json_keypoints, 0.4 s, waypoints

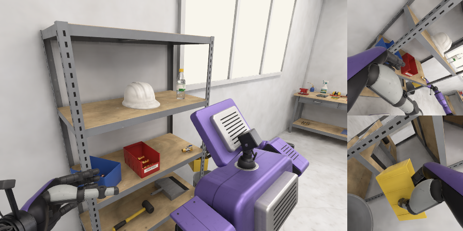R 795 -583 679, 51 16 -84, 24 92 32, 0, tips 27 67 217, 37 92 219, 7 91 218, -22 90 212, -47 94 191. L 362 540 1252, -5 -98 -17, -97 0 25, 168, tips 26 19 216, 37 -183 218, 7 -183 219, -22 -184 213, -49 -181 180. Camera -217 701 1701, 71 -62 -33, -65 -76 1
{"right": {"points": [734.1, -602.3, 780.5, 792.9, -591.9, 675.9, 797.7, -573.6, 682.3], "thumb": [26.9, 66.7, 216.6], "index": [37.3, 91.7, 218.7], "middle": [6.8, 90.5, 217.6], "ring": [-22.0, 89.6, 212.3], "little": [-47.3, 93.8, 191.1]}, "left": {"points": [368.1, 658.2, 1271.8, 271.4, 540.4, 1275.1, 453.5, 539.6, 1228.5], "thumb": [26.3, 18.6, 216.2], "index": [36.8, -182.5, 218.3], "middle": [7.0, -183.1, 219.2], "ring": [-21.9, -184.0, 212.8], "little": [-49.1, -180.9, 179.9]}}

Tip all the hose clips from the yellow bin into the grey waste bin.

{"right": {"points": [750.7, -624.3, 764.6, 785.6, -601.0, 651.7, 793.9, -584.6, 659.4], "thumb": [26.9, 86.1, 209.7], "index": [36.0, 79.3, 213.8], "middle": [7.4, 87.0, 215.8], "ring": [-21.6, 87.5, 211.3], "little": [-47.0, 92.2, 190.7]}, "left": {"points": [368.4, 658.4, 1271.5, 271.5, 540.8, 1274.8, 453.6, 539.7, 1228.1], "thumb": [26.3, 18.5, 216.2], "index": [36.9, -182.3, 218.3], "middle": [7.0, -182.9, 219.3], "little": [-49.1, -180.8, 180.0]}}
